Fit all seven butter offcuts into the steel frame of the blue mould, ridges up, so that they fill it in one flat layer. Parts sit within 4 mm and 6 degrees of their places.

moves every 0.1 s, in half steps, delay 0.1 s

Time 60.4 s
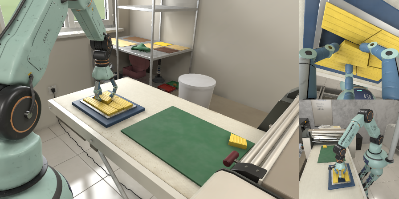C527 R449608485499600497563499422049t500469647i527517646m470517647e438490420

R513500489t500504499i496498499m508496498
hold
hold
hold
Rt500502500i498499500m504498499
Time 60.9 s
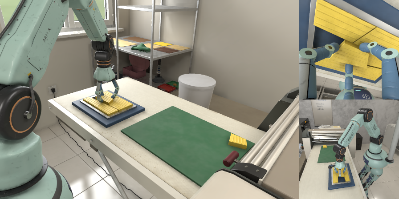C527 R451608483499600498563499422049t500469647i527517646m470517647e439490419

Rt500499500i499500500m500499500
Rt500498500i502501500m498501500
Rt500496500i504502500m496502500
Rt500490500i508505500m493505500
R500500498t500492500m495504500
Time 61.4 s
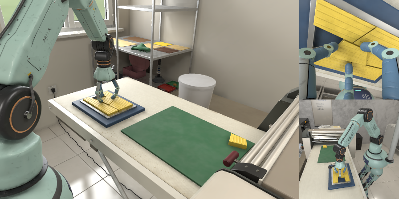C527 R451608483499600498563499422055t500466647i530518646m467518647e439489419

Ri505502500m498502500
hold
R500496500
R500490500
R506482498
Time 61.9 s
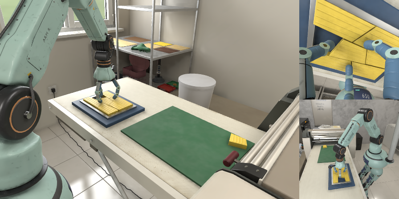C527 R451608482499600498563499422067t500459647i536520647m464521647e439489419

R515474493
R531472484500498500500
R550478472500496500500
R573486460500496500500
R594492449500494500500
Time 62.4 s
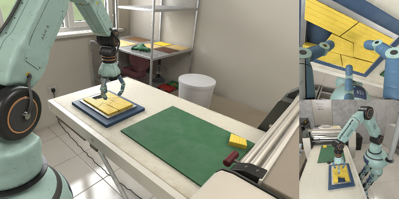C527 R459602478499600498564499423067t500459647i536520647m464521647e441486414

R609498440500492500500
R617500437498492498500
R617500437498492498500
R617500437500492498500
R617500435500492498500
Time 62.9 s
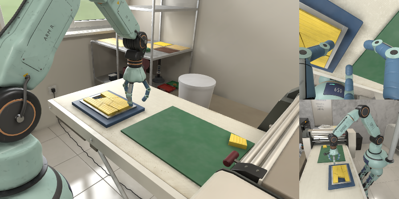C527 R489601462499600498569499428067t500459647i536520647m464521647e452484407

R617500435500492498500
R617500435498492498500
R617500437498492498500
R617500437500492500500
R615500437500492500500
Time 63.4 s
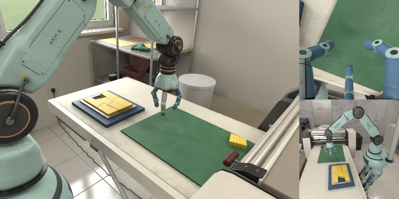C527 R521601445499600498575499434067t500459647i536520646m464521647e466488400

R615500437500492498500
R615500437500492498500
R615500437500494498500
R617500437498494498500
R615504439498492498500
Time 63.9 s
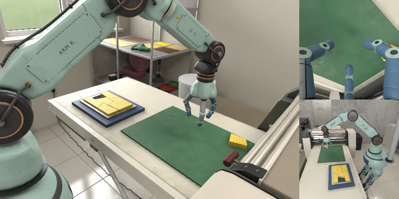C527 R552601428499600499579500439067t500459647i536520646m464521647e482498394

R613508439500492498500
R599514446500494498500
R582520454500494498500
R561520467
R538516481500498498500
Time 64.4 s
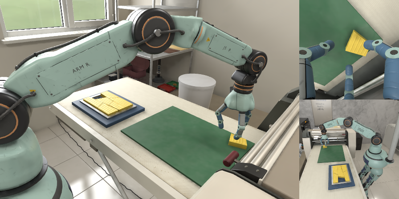C527 R579604413499600499583500444067t500459647i536520646m464521647e499517388

R519510489500498498500
R506504496
hold
hold
hold
R502508506
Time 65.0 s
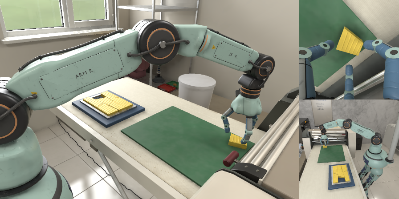C527 R583606412500600499583499445067t500459647i536520646m464521647e502523386

R503518512502500500500
R501528510
R500530506
R500524502
R502516500
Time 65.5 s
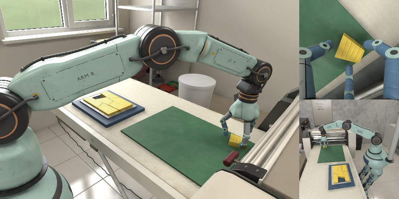C527 R583612414500600500584500445067t500459647i536520646m464521647e503526387

hold
hold
R498500500
hold
hold
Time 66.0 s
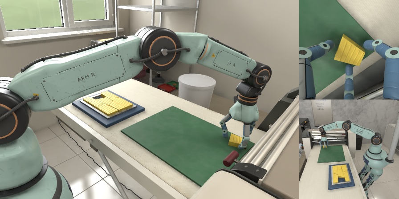C527 R583613414500600500583500445067t500459647i536520646m464521647e504527387

Rt500507500i495497500m506497500
Rt500513500i490494500m511494500
R500502500t500513500i490494500m511494500
Rt500506500i490495500m510494500
Rt500502499i499500499m502498499
Rt500505498i495497498m506496497
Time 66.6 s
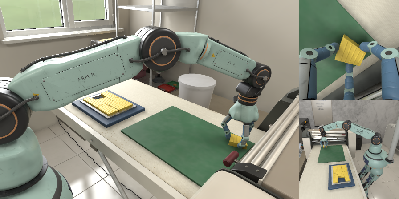C527 R583613414500600500583500445048t500469647i528516647m472517648e504527387

hold
Ri494497498
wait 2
R502488500
R500476500
R492464503500494500500
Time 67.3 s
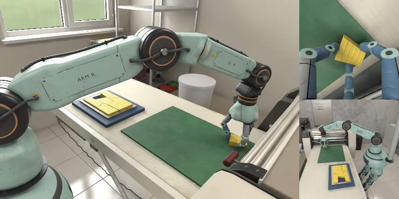C527 R583613414500600500583500445047t500470647i528516646m472516646e504527387

R481458511500484500500
R466460521500468500500
R449470530500454500500
R429484540500438500500
R412494549500426500500
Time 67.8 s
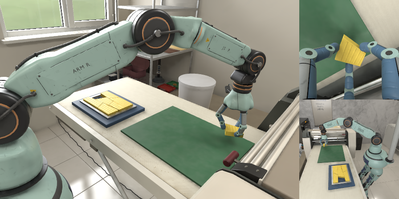C527 R576603418500600500593500464047t500470647i528516646m472516646e498516389

R405500555498420502500
R403500557498416502500
R401500558500414502500
R401498556500414502500
R401498556500412502500
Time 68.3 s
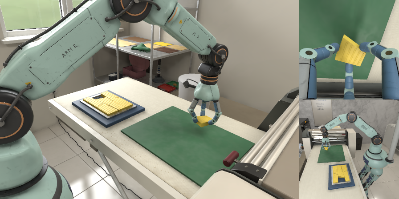C527 R551603432500600500593500538047t500470647i528516646m472516646e483499395

R401500556500414502500
R403500557500416502500
R403500557500416502500
R401500558500414502500
R401500556502414502500
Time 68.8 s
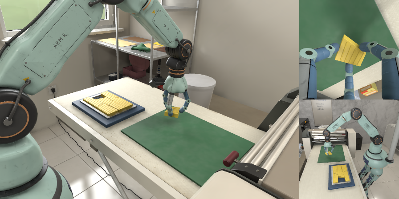C527 R524603447500600499536501593047t500470647i528516646m472516646e469491401

R399498556502412502500
R403500555500416500500
R401500556500414500500i496496499m506497499
R401500558500414502500
R401500558500414502500
